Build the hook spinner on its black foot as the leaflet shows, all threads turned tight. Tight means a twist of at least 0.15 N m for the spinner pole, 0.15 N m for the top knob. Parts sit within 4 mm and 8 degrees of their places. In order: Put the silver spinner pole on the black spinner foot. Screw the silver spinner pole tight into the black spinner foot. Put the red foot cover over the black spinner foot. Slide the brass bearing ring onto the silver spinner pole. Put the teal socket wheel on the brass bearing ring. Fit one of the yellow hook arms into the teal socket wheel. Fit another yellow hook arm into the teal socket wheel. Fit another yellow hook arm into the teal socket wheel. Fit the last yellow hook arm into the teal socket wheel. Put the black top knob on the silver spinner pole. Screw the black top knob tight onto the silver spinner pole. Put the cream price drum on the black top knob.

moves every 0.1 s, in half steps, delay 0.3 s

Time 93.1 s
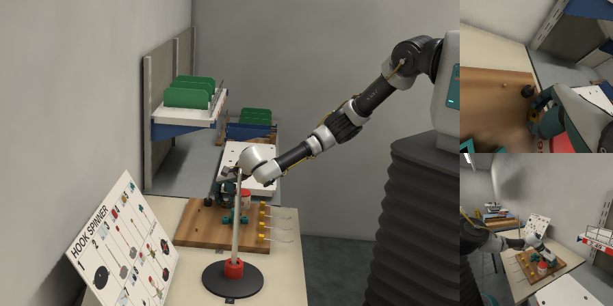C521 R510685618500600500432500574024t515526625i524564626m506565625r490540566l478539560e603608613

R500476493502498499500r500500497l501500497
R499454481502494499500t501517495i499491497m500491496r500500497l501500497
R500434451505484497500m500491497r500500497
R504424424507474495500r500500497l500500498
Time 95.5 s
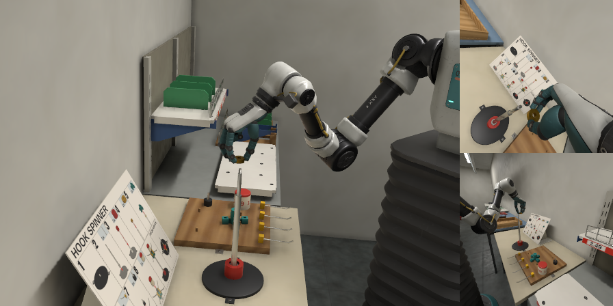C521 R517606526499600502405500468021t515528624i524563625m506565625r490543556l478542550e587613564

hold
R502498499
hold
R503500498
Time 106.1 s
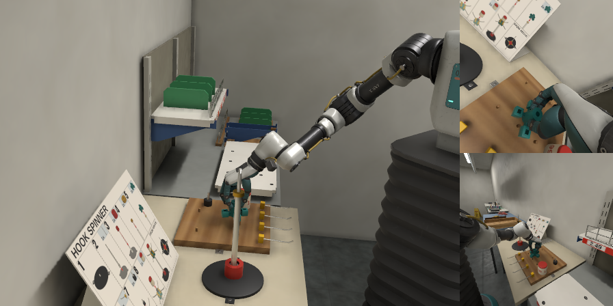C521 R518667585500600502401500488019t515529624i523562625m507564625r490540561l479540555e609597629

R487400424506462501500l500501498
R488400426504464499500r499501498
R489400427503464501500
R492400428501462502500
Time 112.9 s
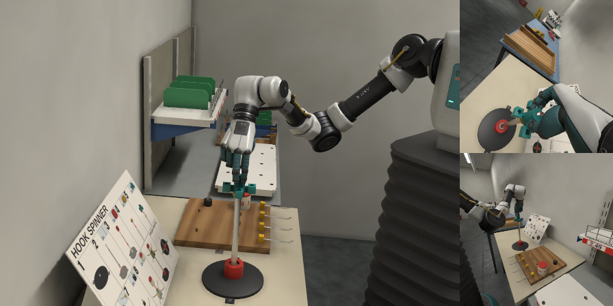C521 R518617520497600501480500402018t514529624i524561625m506564625r490543556l478542551e579605584

R503482501t500497500i500503500m500503500
R504462499t500496500i500505500m500505500
R524454503497490499500t501491500i500512500m500511500r500499502l500499501
R553462507492476498500t501492500m500509500r500498506l500499503
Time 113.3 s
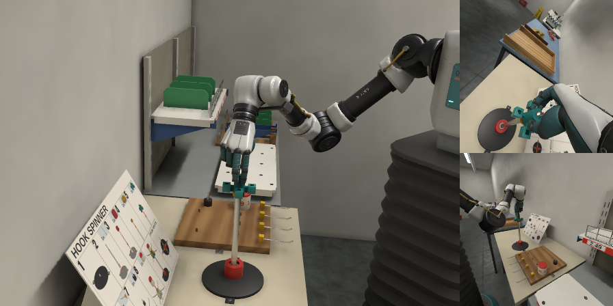C521 R518617520497600501480501402021t514528625i524562625m506565625r490543556l478542551e579605584

R569494533492470496500t501495500m500504500r500499504l500499503
R569528562497472495500r500497504l501499506
R553556577502478492500r500498504l501499505
R538570580504486492500
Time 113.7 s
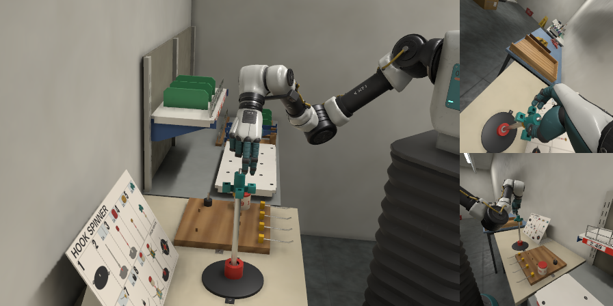C521 R525609522498600497491497400039t515520624i524573625m506575625r490541559l478541553e577601590

R523580576505494494500
R516586572505498497500r500500502l500500501
R509588569504502499500
R507590570r500501501
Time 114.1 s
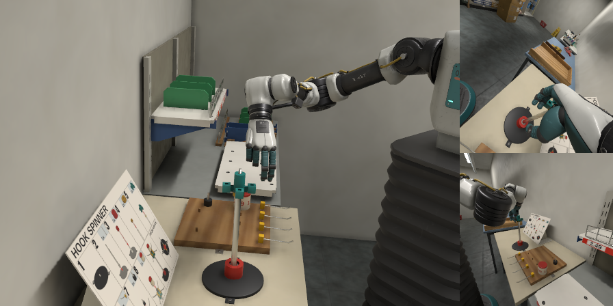C521 R535622539503600499504499400040t515519624i524574625m506574625r490539564l479540558e581585620

R507590570502506503500r500501501
R508592572502508506500
R510590571500508510500
R512588570499510513500
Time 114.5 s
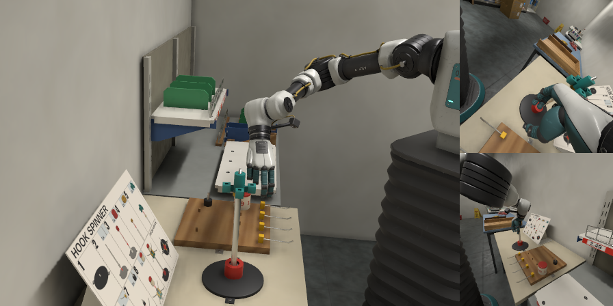C521 R537642554503600502503502400040t515519624i524574625m506574625r490540565l479540559e585571632

R513584571500512514500
R514580570500514517500
R512568553499510516500
R508552529498506508500
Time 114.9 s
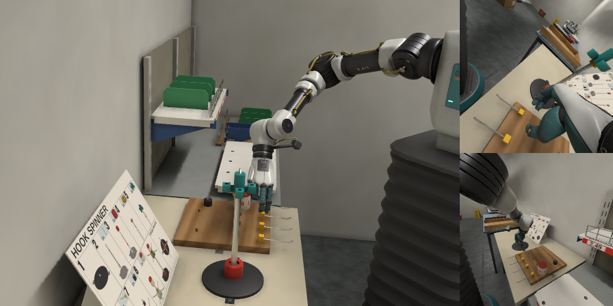C521 R539662570496600502496501400040t515519624i524574625m506574625r490540566l479540559e589568636

R502530511
R500510500501502502500
hold
hold
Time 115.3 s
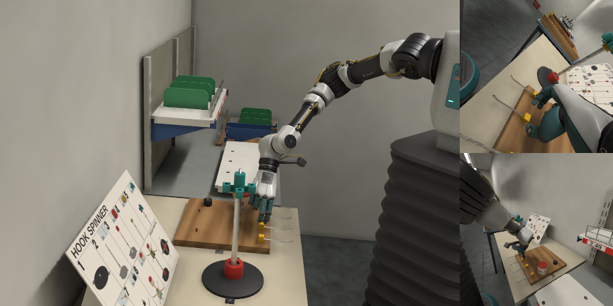C521 R541676580488599501489499401040t515519624i524574625m506574625r490540566l479540559e598576638

hold
Rt500499500i499503501m500499500
Rt500491501i498511502m499486492
Rt500479501i496519501m499472474
Rt501475499i495525498m500472462
Rt500478497i494519497m501486463
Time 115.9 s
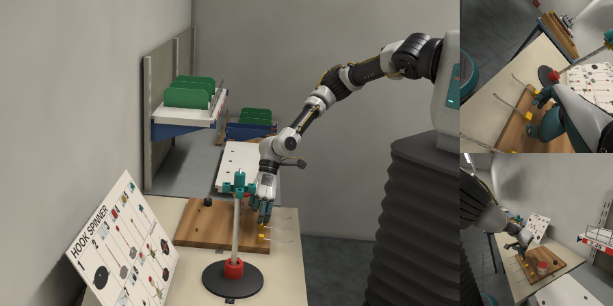C521 R541677580487599501489500401040t515519624i524575626m506574625r490540566l479540559e600579637

Ri495512497
Rm501499490
Rm500499494
hold
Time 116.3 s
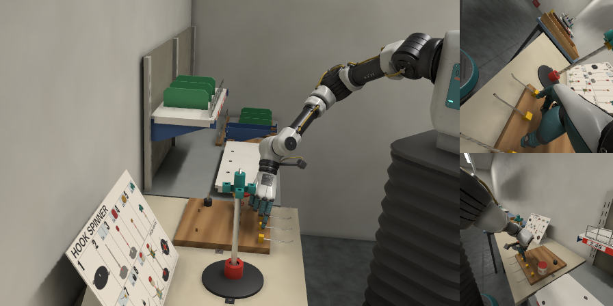C521 R541677580487599501489500401063t515494624i518601625m505544587r490540566l479540559e600579637

hold
hold
hold
R501502497500498500500t500514502i500493502
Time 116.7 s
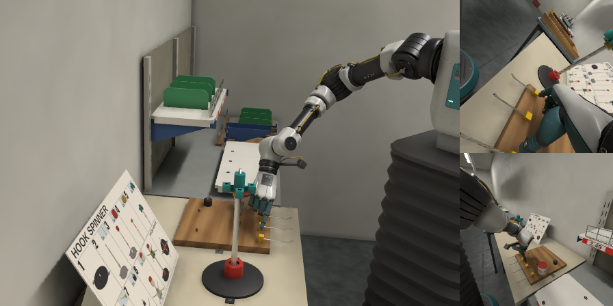C521 R541677580487599501489500401071t515488623i515606624m506543575r490540566l479540559e600579637

R501508497500496500500t500518502i500488502
R501510497i500489501
R501510497502498499500t500511500i500488500
R501510497502498499500t500512500i500489500
R499510496500498500500t500513500i500488500
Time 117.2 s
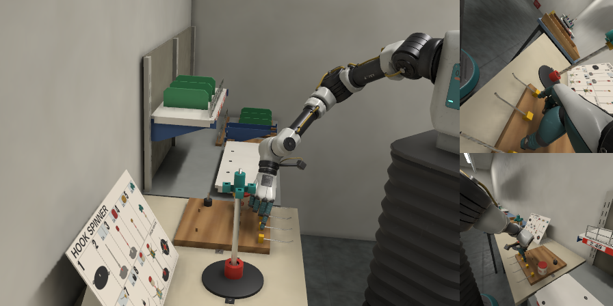C521 R541678580487599501490500400057t515499624i515599625m506543574r490540566l479540559e601580637

R502510496t500512500i500489500
R501508497t501509500i500489500
R501508497t501508500i500488500
R501508497t500501499i500496499
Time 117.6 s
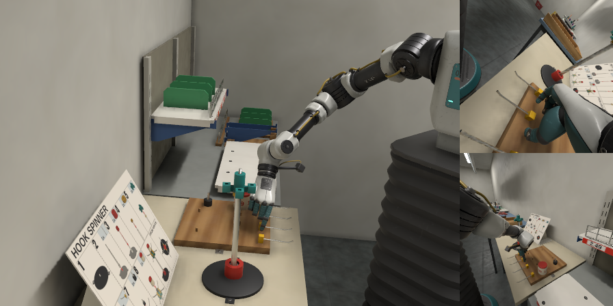C521 R540681580488599501492500400034t515514625i515584626m506543574r490540566l479540559e602585635

R501504497t501510498i501488498m500500498r500500498l500500499
Rt500502499i500496499m500501500r500500499l500499500
Rt501511498i501488498m500500498r500500498l500500499
R502498499t499498501i499502501m500500501r500500501l500500501
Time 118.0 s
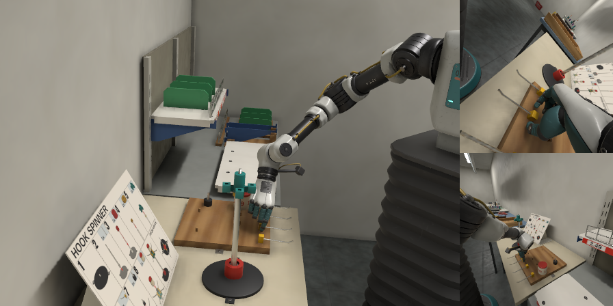C521 R541683580488599501492500400018t515524625i515571625m506543574r490540566l479540559e604588633

Rt500503500i500497500m500500499r500500499l501500499
Rt499499501i499500501m500500502r500500502l501500501
Rt500502501r500500501
R500498500t500502501i500498501l500500501
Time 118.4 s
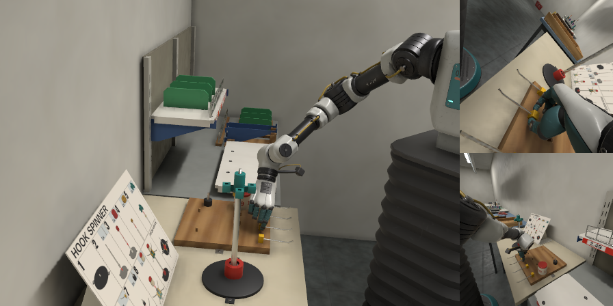C521 R541684580487599501492500400007t516531623i516563624m506543572r490540565l478539559e604589633

Rt500504500i500497500
R501496497t499505500i500496500
Rt499505500i500495500
Rt500502499i500497499
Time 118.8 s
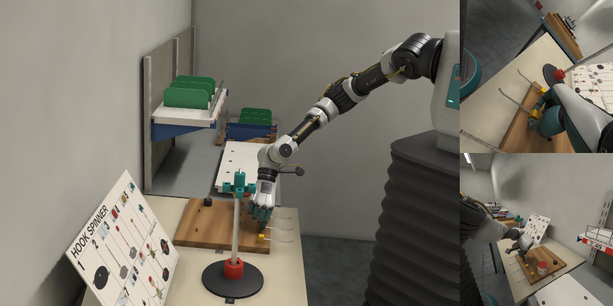C521 R541684580487599501492500400007t515531624i515563625m506543574r490540566l479539560e604589633

Rt501507497i501492497m500500498r500500498l500500498
Rt502513495i502487495m500500497r500500497
R501494497t502514495l501500497
R499480498t502514496i502488496m500500497r500500497
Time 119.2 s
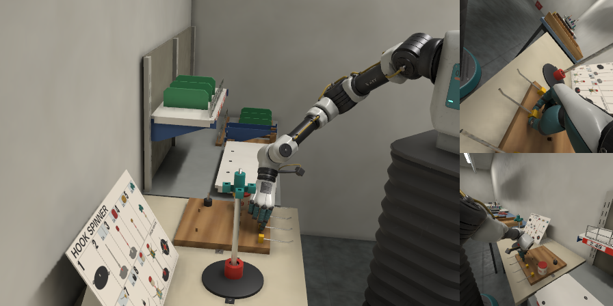C521 R541684580487599501492500400004t515533625i515561626m506543574r490540566l479539560e604589633

R499460496502498499500m500500497r500500497l501501497
R496444481502496496500m500500497
R488432462502494492500m500500497r500500497l500500498
R483420446500492490500m500500497l500500498
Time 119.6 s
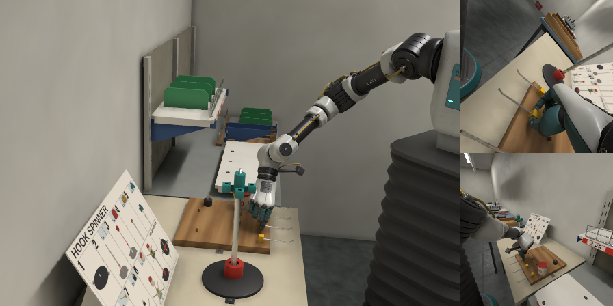C521 R540682580487599501492500400002t515534624i516560625m506544571r490540563l479539557e603587634

R480410436502490489500m500500497r500501497l500500498
R480406432502490489500
R482406432502492489500i502487496m500500497l500501498
R485406435502492492500
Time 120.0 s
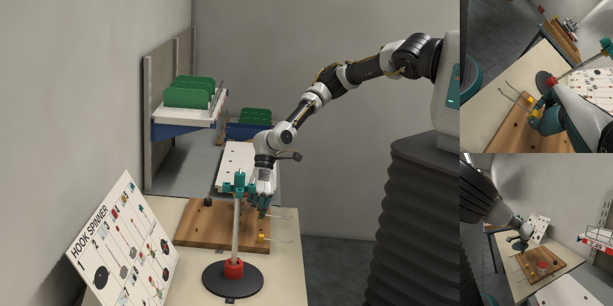C521 R538668574492600501496501400003t515534624i516560625m506544568r490540559l479540554e595576636

R485406435501494494500m500501498r499501499
R485404435501496497500
R487406436500496500500
R489406435501498502500m500500499r500501499l500501499
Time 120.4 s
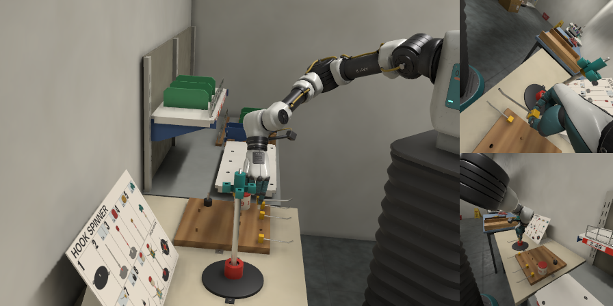C521 R534649560500600503503503400003t515534624i516560625m506544564r490541557l479541552e587572633

R488406433502500503500
R486410427499502506500
R486418423497502507500
R485434415497504507500
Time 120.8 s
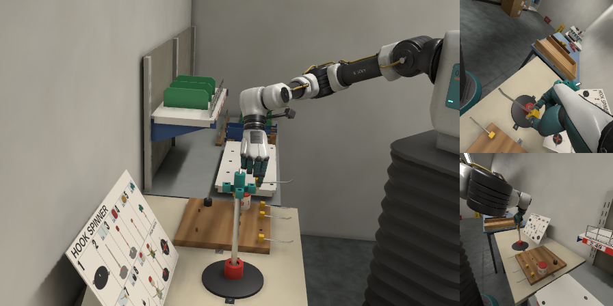C521 R531629546500600503505503400003t515534624i516560625m506545563r490542557l478541551e583578626

R484452414497506507500
R489484435499506506500
R494510463
R500514486
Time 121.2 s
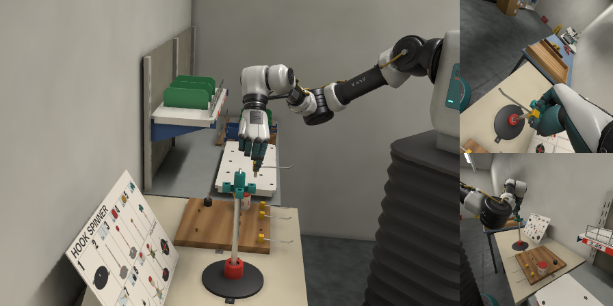C521 R528612530496600502503502400003t515534624i516560625m506545563r490542556l478542551e578595604

R501502497498500501500
R503496501
hold
R503498498
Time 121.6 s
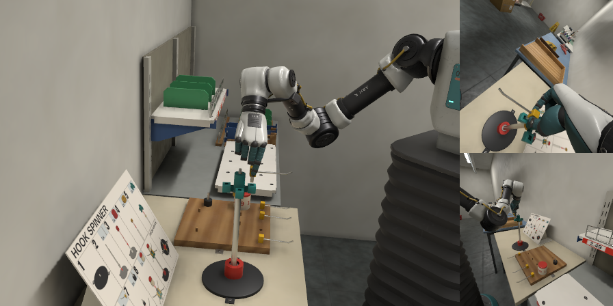C521 R525612520494600502500502400003t515534624i516560625m506545563r490542556l478542551e578603587

R503502501496502501500
R505504504490504500500
R503504505
R504502502
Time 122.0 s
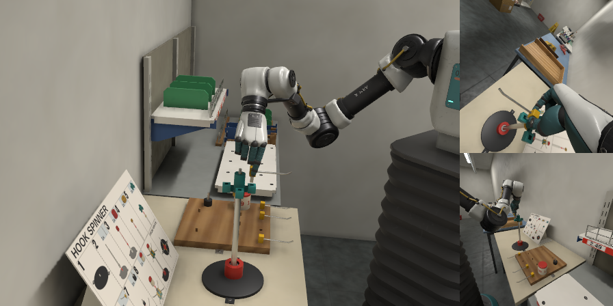C521 R525612521493600501500501400003t515534624i516560625m506545563r490542556l478542551e578603588

R503502498
R503502498
R502504499
R502506499
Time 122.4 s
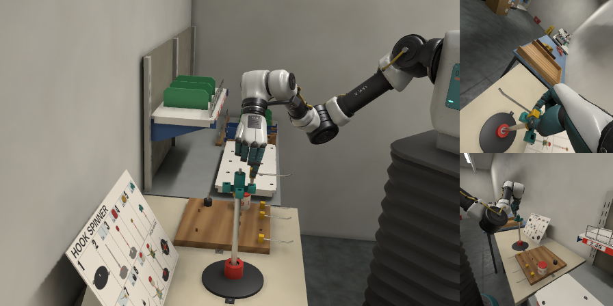C521 R526613521493600497499496400003t515534624i516560625m506545563r490542556l478542551e579602593

R502506499
R502508499
R502508499
R503508498
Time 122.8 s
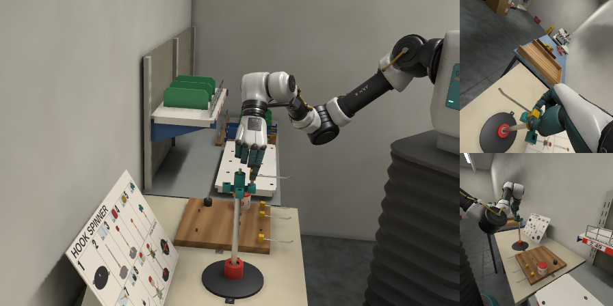C521 R526615521493600497499496400003t515534624i516560625m506545563r490542556l478542551e580603593

R503508498
R503506498
R503502501
hold
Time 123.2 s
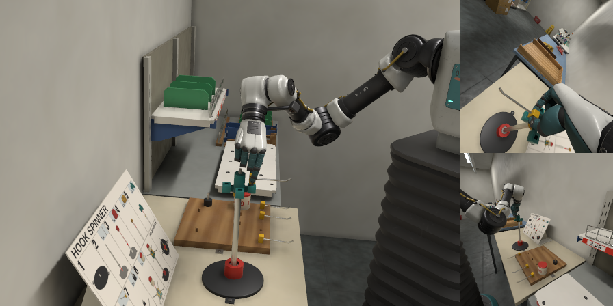C521 R526617521493600497499496400003t515534624i516560625m506545563r490542556l478542551e581604593

hold
R503498498
Rt502510497i502490497
Rt501503499i501497499
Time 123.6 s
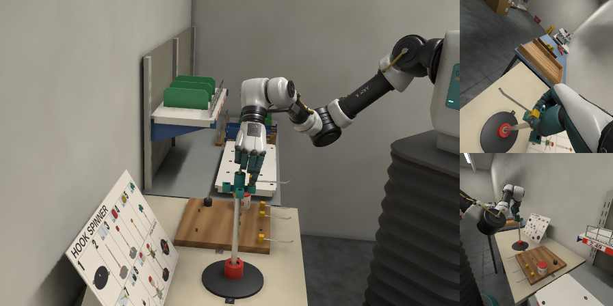C521 R526618521493600497499496400003t515535624i516560625m506545563r490542556l478542551e581604593

R502496499t500499500i500501500
Rt500497500i499503500
R502492499t500495500i499505500
R503474498t500492500i499507500m500499505r500500503l500498504
